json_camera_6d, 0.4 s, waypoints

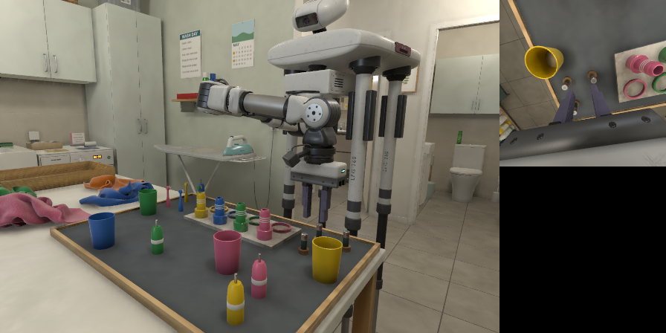R 147 107 653, -2 98 18, -77 -13 63, 30. Base. Camera 333, 2 -98 -17
{"arm": {"position": [0.147, 0.107, 0.653], "rotation": [-0.643, 0.129, -0.755, -0.765, -0.129, 0.630], "gripper": 0.030}, "base": [0.000, 0.000, 0.000]}

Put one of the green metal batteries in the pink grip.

{"arm": {"position": [0.182, 0.141, 0.633], "rotation": [-0.644, 0.128, -0.754, -0.765, -0.113, 0.635], "gripper": 0.030}, "base": [-0.001, 0.000, 0.000]}
